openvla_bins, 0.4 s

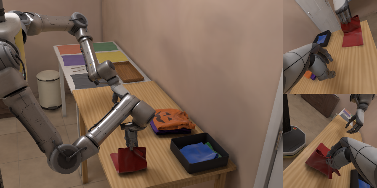R -44 233 1432, 0 93 36, -36 -33 87, 0, tips 18 46 133, 24 60 135, 6 59 134, -11 55 131. L -104 89 1697, -3 90 44, -83 -27 48, 35, tips 14 -25 134, 25 -76 135, 6 -76 135, -11 -77 131. Base. Camera 1747, 4 -90 -44

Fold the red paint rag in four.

121 124 150 112 127 120 0 128 128 128 128 128 128 128 128 128 128 128 128 126 126 133 128 125 127 86 128 128 128 128 128 128 128 128 128 128 128 128 128 128 128
